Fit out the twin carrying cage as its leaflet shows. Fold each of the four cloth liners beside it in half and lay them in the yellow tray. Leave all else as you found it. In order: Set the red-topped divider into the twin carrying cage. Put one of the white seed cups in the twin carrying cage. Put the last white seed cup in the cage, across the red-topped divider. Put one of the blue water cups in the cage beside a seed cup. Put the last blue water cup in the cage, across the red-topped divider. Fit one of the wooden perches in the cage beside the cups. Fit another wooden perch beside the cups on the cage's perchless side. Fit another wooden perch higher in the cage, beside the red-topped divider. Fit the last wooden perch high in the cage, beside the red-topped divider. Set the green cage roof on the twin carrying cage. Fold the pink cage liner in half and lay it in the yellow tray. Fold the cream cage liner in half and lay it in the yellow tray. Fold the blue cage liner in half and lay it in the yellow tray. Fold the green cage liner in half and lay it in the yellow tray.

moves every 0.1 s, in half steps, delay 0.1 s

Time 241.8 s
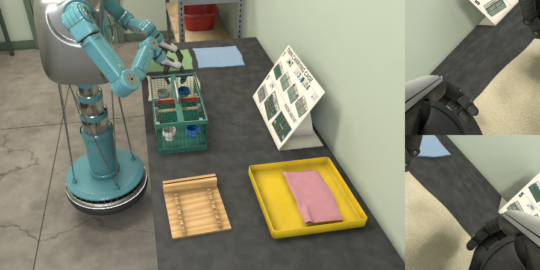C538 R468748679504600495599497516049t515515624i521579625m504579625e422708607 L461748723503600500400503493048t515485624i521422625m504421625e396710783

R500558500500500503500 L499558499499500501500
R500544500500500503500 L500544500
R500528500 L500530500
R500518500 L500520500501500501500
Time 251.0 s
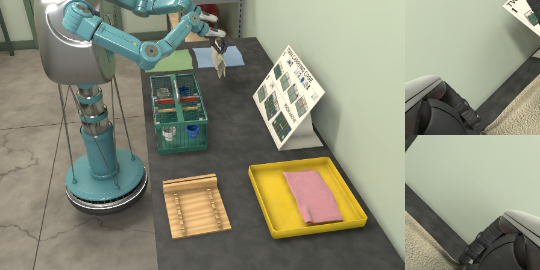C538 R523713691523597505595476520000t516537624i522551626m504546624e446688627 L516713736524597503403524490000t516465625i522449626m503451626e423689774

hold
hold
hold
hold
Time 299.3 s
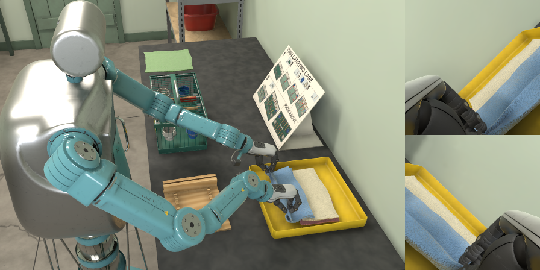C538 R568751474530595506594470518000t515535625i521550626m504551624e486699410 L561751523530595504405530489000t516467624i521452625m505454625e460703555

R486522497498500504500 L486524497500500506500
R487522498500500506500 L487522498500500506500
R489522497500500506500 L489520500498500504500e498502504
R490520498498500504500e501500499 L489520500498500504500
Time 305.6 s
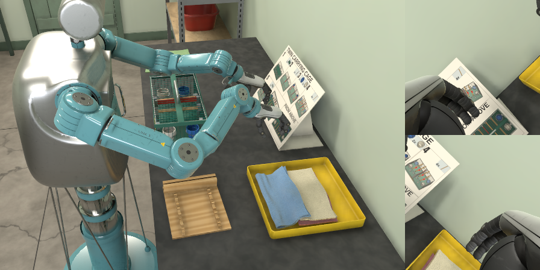C538 R558710531520598504596479518042t515518624i521576625m504575625e485681467 L551711579521598502403521489042t515482624i521425626m504425625e459688620

B497564500
B497567500
B497569500
B497570499
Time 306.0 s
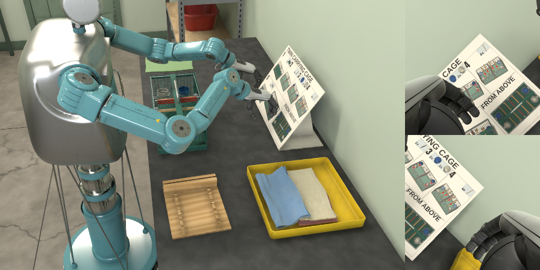C538 R553710559520598504596479518042t515518624i521576625m504575625e479681495 L546710607521598502403521489042t515482624i521425626m504425625e453688649

B497571499
B497573500
B497574500
B497575500
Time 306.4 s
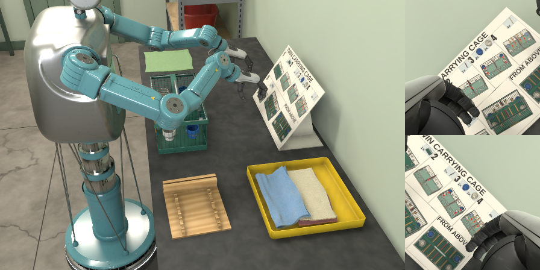C538 R547710589520598504596479518042t515518624i521576625m504575625e473681526 L540710638521598502403521489042t515482624i521425626m504425625e448688680

B497575499
B496575499
B496575499
B497575500
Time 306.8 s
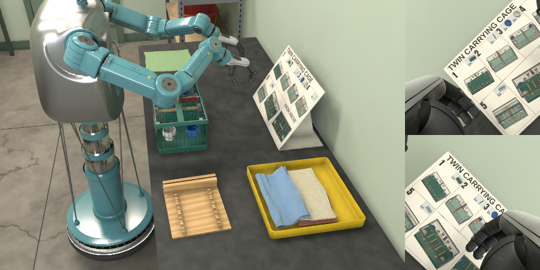C538 R540710621520598504596479517042t515518624i521576625m504575625e466681559 L534711670521598502403521490042t515482624i521425626m504425625e441688712

B497575500
B497574500
B497573499
B497572499
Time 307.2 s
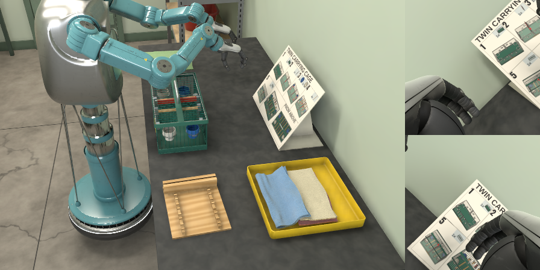C538 R534710653520598504596479517042t515518624i521576625m504575625e460681590 L528711702521598502403521490042t515482624i521425626m504425625e436688744

B497571500
B497569500
B497567500
B497565499
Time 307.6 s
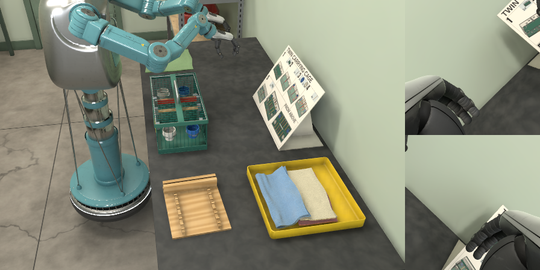C538 R529710683520598504596479517042t515518624i521576625m504575625e455681620 L522711732521598502403521490042t515482624i521425626m504425625e430688774

B497562499
B497560500
B497557500
B498554500
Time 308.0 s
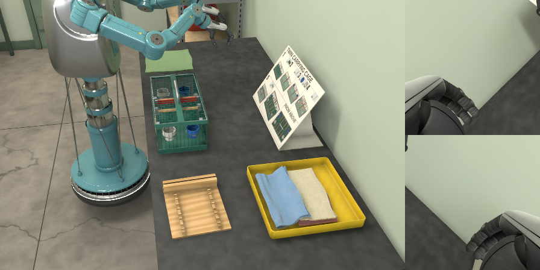C538 R524710710520598504596479517042t515518624i521576625m504575625e450681646 L517710758521598502403521490042t515482624i521425626m504425625e425688800

B498551500
B498548500
B498545499
B498542499
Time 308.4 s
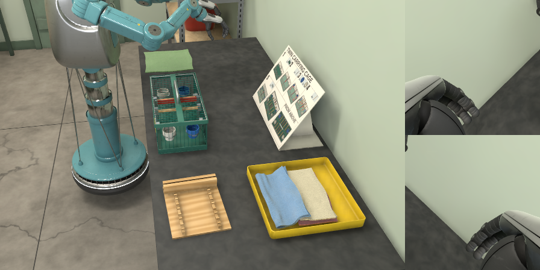C538 R520710729520598504596479517042t515518624i521576625m504575625e447681662 L513711777521598502403521490042t515482624i521425626m504425625e422688816

B498538500
B498533500
B499529500
L500500497 B499526500
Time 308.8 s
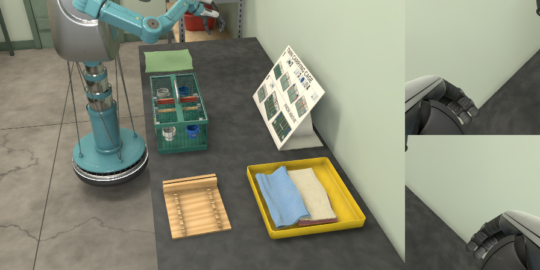C538 R517710745520598504596479517042t515518624i521576625m504575625e443681679 L510711794521598502403521490042t515482624i521425626m504425625e419688832

B499522500
B499517500
B500513500
B500509500
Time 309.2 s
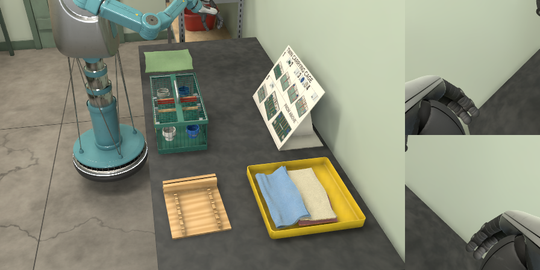C538 R515710755520598504596479517042t515518624i521576625m504575625e442681688 L508711803521598502403521490042t515482624i521425626m504425625e417688842

B500505500
hold
hold
hold
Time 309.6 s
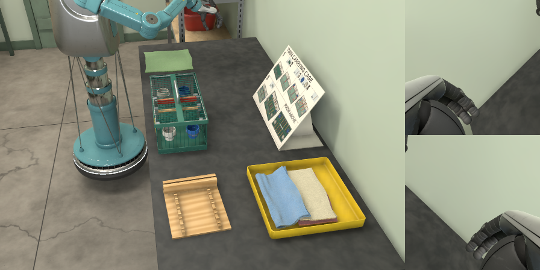C538 R515710757520598504596479517042t515518624i521576625m504575625e441681691 L508710806521598502403521490042t515482624i521425626m504425625e417688844

hold
hold
R490502498 L490502498
R479506495 L479506495
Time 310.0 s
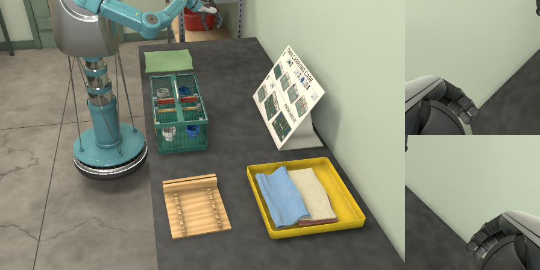C538 R515710757520598504596479517042t515518624i521576625m504575625e441682690 L508710806521598502403521490042t515482624i521425626m504425625e417688845

R456512492 L458512493
R438518490499500501500 L438518490500498503500
R420524485500498503500 L420524485
R410526484500498503500 L410526484500498503500
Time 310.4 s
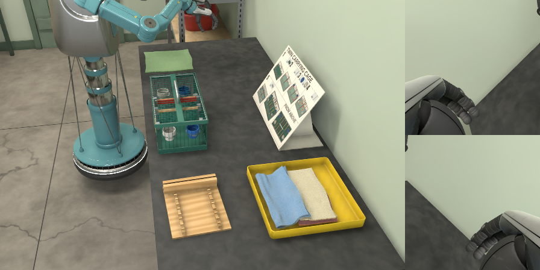C538 R504713755520598504596480517042t515518624i521576625m504575625e437687684 L498713804520598502403521489042t515482624i521425626m504425625e411694848

R403528482e471526455 L403528482
R403530482498500504500e470522460 L401530483501500504500e457530522
R403534482e468524464 L404534483500500506500e459526517
R407538483498498507500 L407538483500498508500e459528512
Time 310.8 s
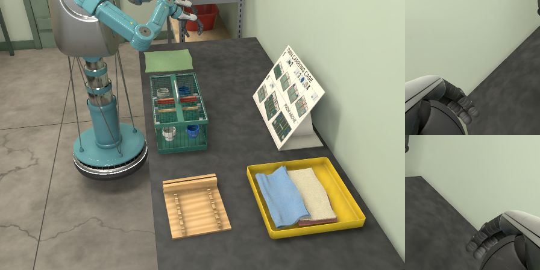C538 R484719751518598504597481518042t515518624i521576625m504575625e431692675 L478719800519598502402519489042t515482624i521425626m504425625e402701853

R413550486498498510500 L411550485498498510500e457530507
R421558487497500511500 L421558487500500511500
R434560488497500511500 L435560490500500511500
R448554492497500511500 L448552492500500511500
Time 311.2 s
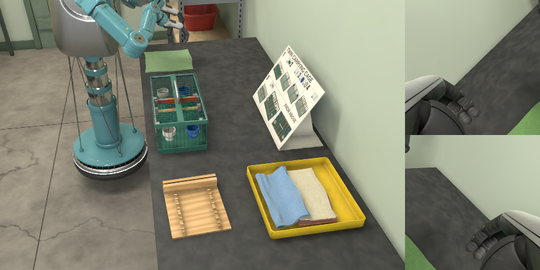C538 R466730748512599502597487519042t515518624i521576625m504575625e423698670 L460730797513599501402513488042t515482624i521425626m504425625e392707854

R465540495498500510500 L465538495498500510500
R479524498 L479524498
R490510498500500503500 L490512498500500503500
hold
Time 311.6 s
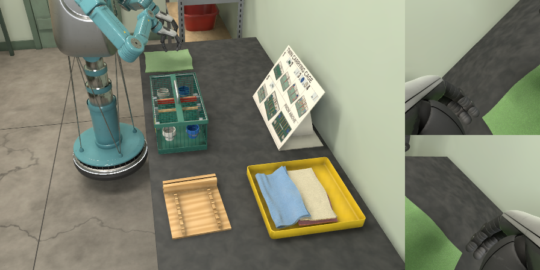C538 R460737747507600501598493519042t515518624i521576625m504575625e420700669 L453737796507600500401507488042t515482624i521425626m504425625e389709854

R500500500
hold
hold
R500510500 L500508500
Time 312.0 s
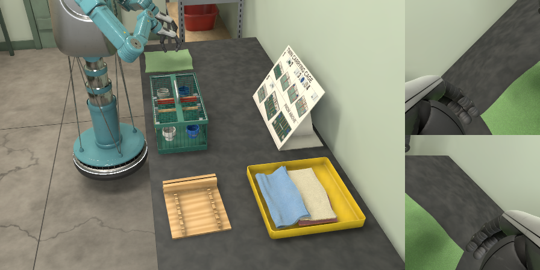C538 R459737747507600501598493519042t515518624i521576625m504575625e420700669 L453737796507600501401507488042t515482624i521425626m504425625e389709854

R497522500499500501500 L500520500
R494540500498500504500 L497540500500500503500
R494556500498502504500 L494556500500502506500
R492572500500502506500e483516502 L493572501500502506500
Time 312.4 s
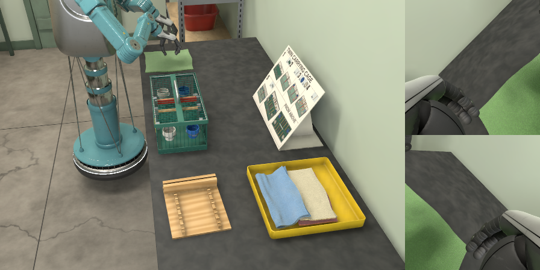C538 R459743747505600500598495519042t515518624i521576625m504575625e419702669 L452743796506600501401506488042t515482624i521425626m504425625e387710854

R492578500500502506500e484516504 L493576501498502504500
R492568500 L493568501498500504500
R494552500500500503500 L496552501500500503500e493504498
R497534500500500503500 L499534499
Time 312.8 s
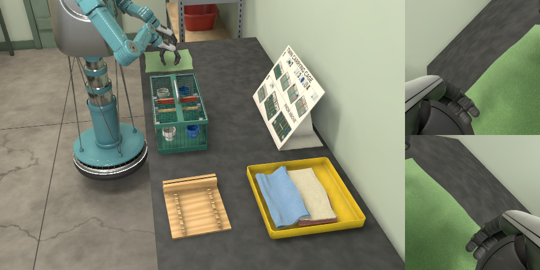C538 R457758747502600500598498518042t515518624i521576625m504575625e416705670 L451758796502600500401502489042t515482624i521425626m504425625e383713853

R500520500 L500520500
R500512500499500501500 L500514500499500501500
R500510500 L500510500
hold
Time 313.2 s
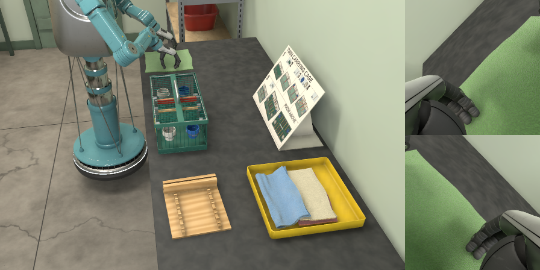C538 R457762747500600499598500518042t515518624i521576625m504575625e414707671 L451762796501600500401501489042t515482624i521425626m504425625e382713853

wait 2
Rt500504500i500495500m500495500 Lt500495500i500506500m500505500
hold
Rt500504500i500495500m500495500 Li500507499m500505500
Rt500504500i500495500m500495500 Lt500495500i500507499m500505500
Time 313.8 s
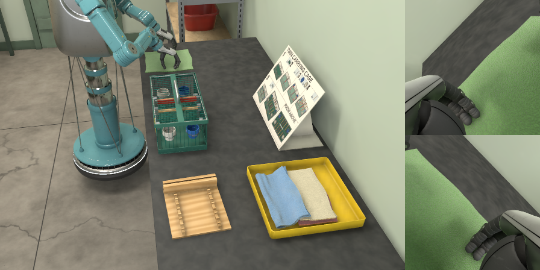C538 R457762747500600499598500518037t515520624i521572625m504572625e414707671 L451762796501600500401501489036t515480625i521429626m504428625e382713853

Rt500504500i500495500m500495500 Lt501495500i500506500m500505500
R500502500t500505500i500494500m500495500 Lt501494500i500505500m500505500
Rt500505500i500494500m500494500 Lt501494500i500505500m500505500
Rt500505500i500494500m500494500 Lt500493500i500506500m500505500
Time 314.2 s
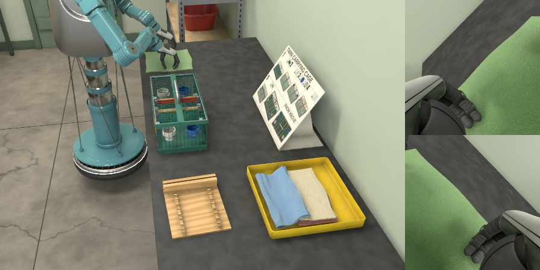C538 R457762747500600499598500518031t515522624i521568626m504568626e414707671 L451762796501600500401501489030t515477625i521434626m504432625e382713853

Rt500506500i500493500m500494500 Lt500493500i500506500m500506500
Ri500493499m500493499 Lt500492499i500507499m500506499
Rt500507499i500493499m500493499 Lt500491499i500508499m500506499
Rt500507499i500493499m500494499 Lt500491499m500506500
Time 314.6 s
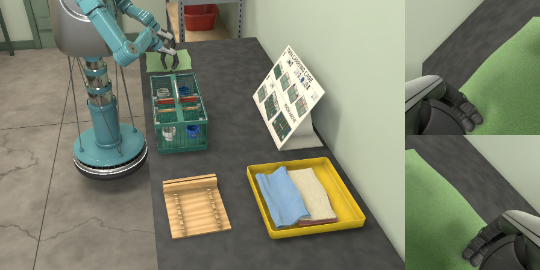C538 R457762747500600499598500518020t515525625i521560626m504561626e414707671 L451762796501600500401501489018t515473625i521440626m504439625e382713853

Rt500507500m500494500 Li500506500m500505500
Rt500506500i500495500m500495500 Lt500493499i500506500m500505500
Rt500507500i500495500m500495500 Lt500493499i500507499m500506499
Rt500504499i500495500m500494500 Lt500492499m500506500
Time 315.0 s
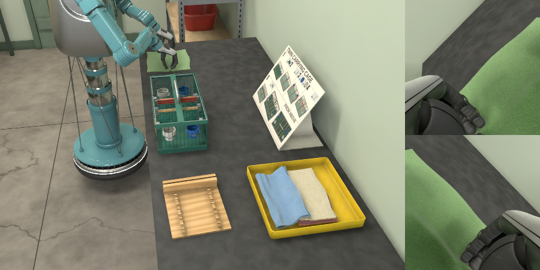C538 R456762747500600499598500518011t515529625i521555626m504555626e414707671 L451762795502600499401501489009t515468625i522444627m504444626e382713853

Ri500494499m500494500 Lt500495500i499503499m500505500
Rt500506499 Lt499498499m500506500
Rt501519495i499491496m501495497 Lt500489497i499507498m500503498
Rt503531489i498483492m501492494 Lt502476491i499516494m501507495
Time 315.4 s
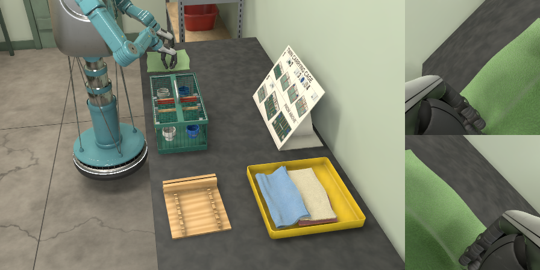C538 R457762747500600499598500518004t515531625i521550626m504550627e415707671 L451762795502600499401501489003t515467626i521447626m504449627e382713853

Rt505538482i497477488m501488492 Lt504464484i498523489m501511493
Rt505535483 Lt504462481i496523487m501512493
Li495523488m502512493
Rt505535483 Lm503511494
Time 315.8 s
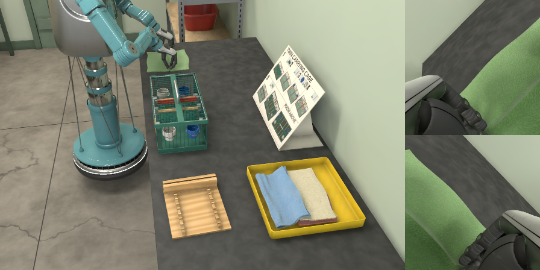C538 R457762747500600499598500518000t515536624i521551626m504549625e415707671 L451762795501600499401501489000t516463625i522450626m502451625e382713853

Ri497475487
Rm501488494
Rt505535483 L500506503
hold
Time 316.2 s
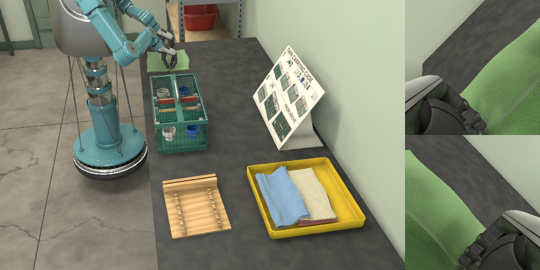C538 R457762747500600499598500518000t515536624i521551626m504549625e414707671 L451762795501600500401501489000t516463625i522450626m505450625e382713853

hold
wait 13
R499496499 L499498501
R499488499500500500500 L499492501
R500482500 L500484503
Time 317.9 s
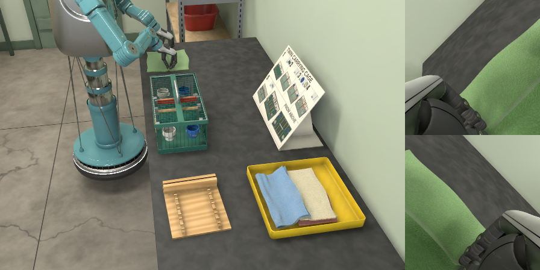C538 R456762747500600499598500518000t515536624i521551626m506549625e415707671 L451761796501600500401501489000t516463625i522450626m505450625e382713853

R501476499500500497500 L501476501
R501466499502500496500 L500468500501500499500
R503458500502500496500 L500458500502500496500
R501452501500500494500 L500450500500500494500
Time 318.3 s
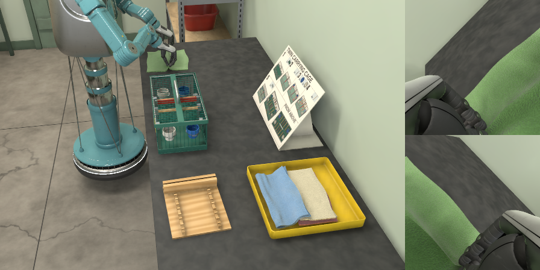C538 R457757747502600500598498518000t515536624i521551626m506549625e415706670 L451757796502600500401502489000t516463625i522450626m505450625e383712854

R501448501500500494500e514486498 L500446500500500494500
R500444500500500494500e516484496 L500446500502500496500
R501444499502500496500e516486499 L501446501502500496500
R501444501502500496500e514488500 L503444500500500494500
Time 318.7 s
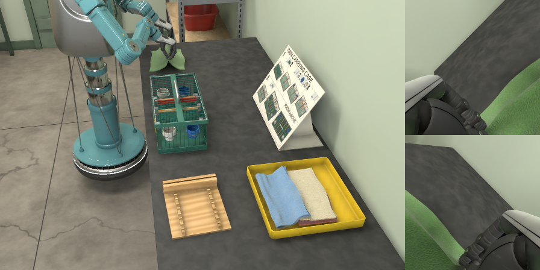C538 R457744747506600501598494518000t515536624i521551626m506549625e418703669 L451744796506600501401506489000t516463625i522450626m505450625e386711855

R504444502500500494500e517488503 L503444500500500494500
R511444503500500494500e518486505 L510444502502500493500
R520444503502500493500e521484508 L518444502502500493500
R532444505502500493500e524480508 L531444504502500493500
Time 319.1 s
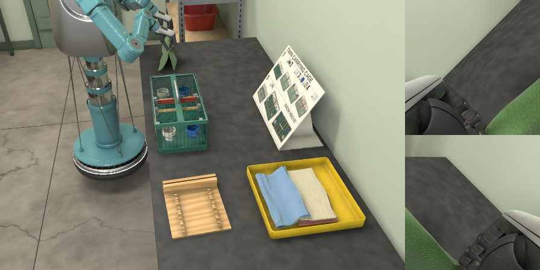C538 R458734747510600501598490518000t515536624i521551626m506549625e421701670 L452734796510600501401510489000t516463625i522450626m505450625e388709855

R538448505500500492500 L538448505502500493500
R544448508500500492500 L542450507500500492500
R545450507500500492500 L545450507500500492500e534476501
R551454507502500493500 L549454508500502492500
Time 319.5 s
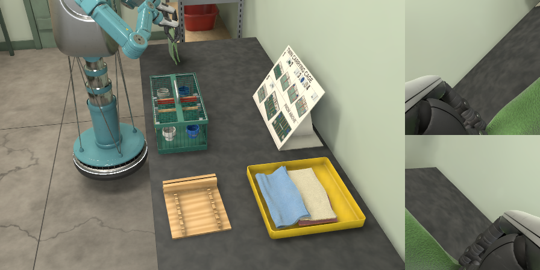C538 R467721749516599502597484517000t515536624i521551626m506549626e427695673 L461721797516599502402516489000t516463625i522449626m505450625e397704854

R558462509502500493500 L556460510502500493500
R565472510502500493500 L562472510500500494500
R568482510 L568482510
R570488510502500496500e521480516 L572490512500500497500
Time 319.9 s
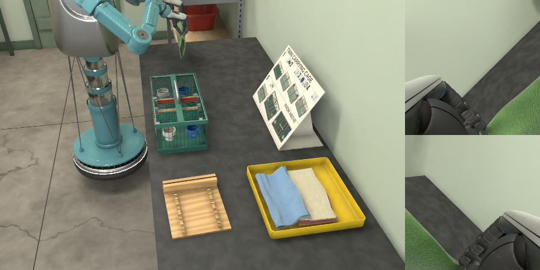C538 R480714751521598503596479517000t515536624i521551626m506549626e432692676 L473714799520598502403520490000t516463625i522449626m505450625e403700853

R572494512e521480519 L573494510
R573496510e519482523 L572496512500500497500
R572496512e518484525 L572496512
R573494510502500496500 L572496512502500496500
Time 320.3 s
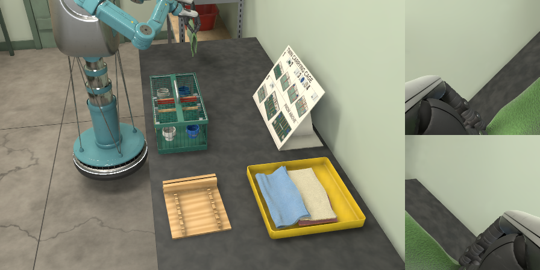C538 R495713753522598503596478517000t515536624i521551626m506549626e436688681 L488713802521598502403521489000t516463625i522449626m505450625e409695850

R572496512 L573496510
R570496510 L570496510500500497500
R565496510 L565496510
R551496507500500497500 L548496507500500497500
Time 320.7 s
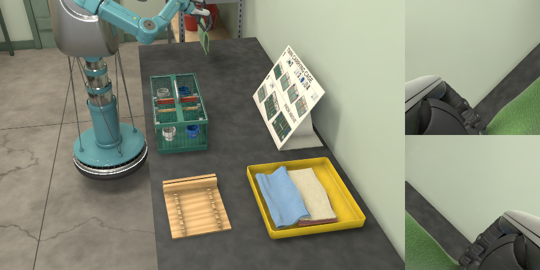C538 R510712756523597504596477517000t515536624i521551626m506549626e439684688 L503712804523597503403523490000t516463625i522449626m505450625e415691845

R531496504 L530498505
R514498500 L514498503
hold
L500500500
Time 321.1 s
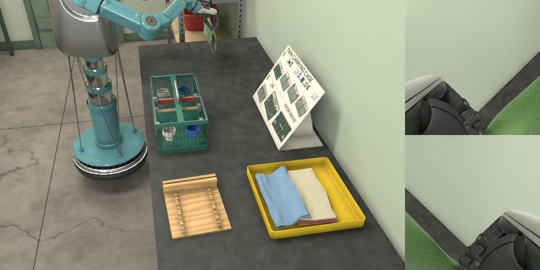C538 R516711756524597503596476517000t515536624i521551626m506549626e440683690 L509711805524597503403524490000t516463625i522449626m505450625e417689843

hold
hold
hold
hold
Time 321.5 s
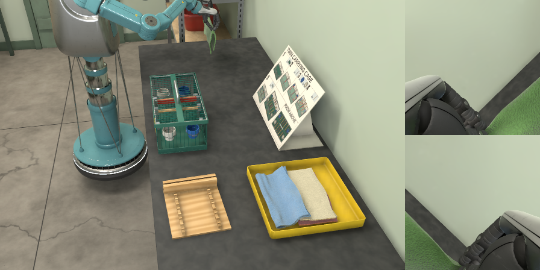C538 R516711756524597504596476517000t515536624i521551626m506549626e440683690 L509711805524597503403524490000t516463625i522449626m505450625e417689843

hold
hold
hold
B500497500
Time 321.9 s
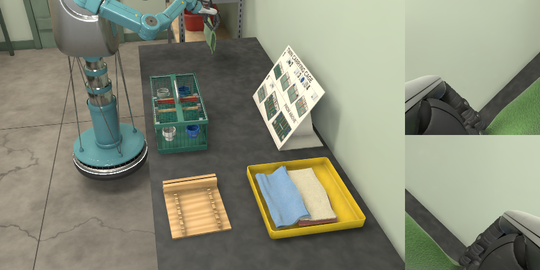C538 R516711756524597504596476517000t515536624i521551626m506549626e440683690 L509711805524597503403524490000t516463625i522449626m505450625e417689843

B500493500
B500489500
B501485500
R500500500 L500500500 B501481500
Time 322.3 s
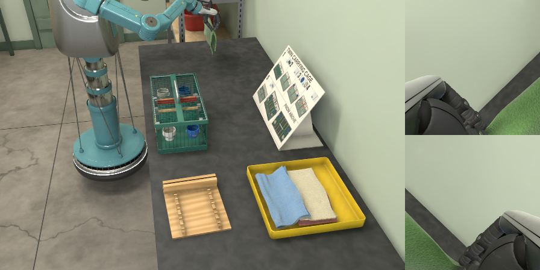C538 R516711753524597503596476517000t515536624i521551626m506549626e441683686 L510712802524597503403524489000t516463625i522449626m505450625e417689839

B501477500
B501472500
B501468500
B501465500
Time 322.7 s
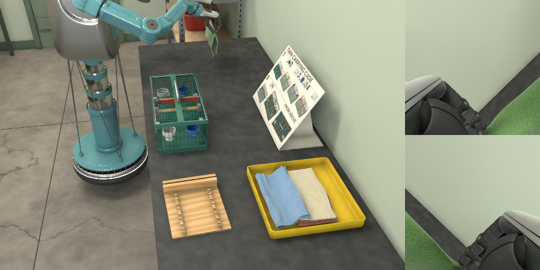C538 R518711743524597503596476517000t515536624i521551626m506549626e443683675 L512712791524597503403524489000t516463625i522449626m505450625e419689827

B501461500
B501458500
B502454500
B502451500
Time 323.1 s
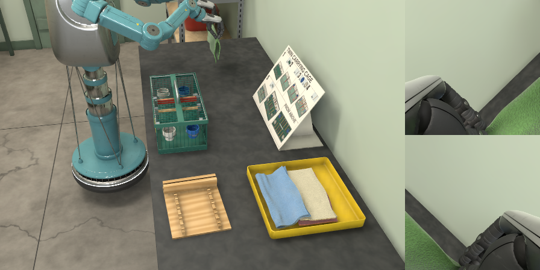C538 R521711725524597503596476517000t515536624i521551626m506549626e446683657 L514712774524597503403524489000t516463625i522449626m505450625e422689809

B502447500
B502444500
B502442500
B502439500
